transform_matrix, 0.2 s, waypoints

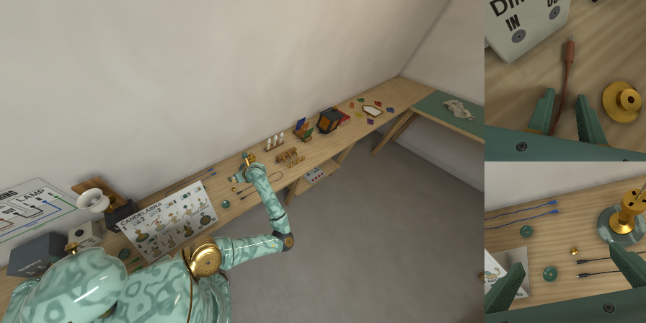R 337 -555 306, 64 1 -77, 1 -100 -1, 110. L 484 328 18, 34 -48 -81, -82 -57 0, 28. Base. Camera -97 -286 1048, 52 -35 -78, -56 -83 -1
right matrix: 0.771 0.006 0.636 0.337 0.001 -1.000 0.008 -0.555 0.636 -0.006 -0.771 0.306; gripper: 0.110
left matrix: 0.463 -0.820 0.337 0.484 -0.664 -0.572 -0.481 0.328 0.587 -0.001 -0.809 0.018; gripper: 0.028
base: 0.000 0.000 0.000

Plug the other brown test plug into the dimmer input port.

right matrix: 0.771 0.006 0.637 0.337 0.000 -1.000 0.008 -0.555 0.637 -0.006 -0.771 0.306
left matrix: 0.463 -0.819 0.338 0.485 -0.663 -0.574 -0.481 0.328 0.588 -0.002 -0.809 0.022
base: 0.000 0.000 -0.001
